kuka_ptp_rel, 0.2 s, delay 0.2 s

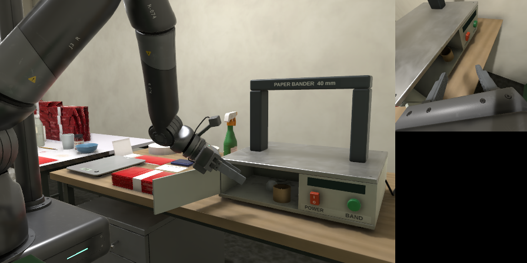R joints -35 38 47 132 56 -62 139, 300 501 113, 67 47 -57, 59 -80 4, 68. Camera 662 -183 343, -57 81 -14, 82 58 -2

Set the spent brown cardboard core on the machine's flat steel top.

PTP_REL {A1 3.77, A2 2.82, A3 -1.20, A4 -0.57, A5 -13.08, A6 3.29, A7 0.61}
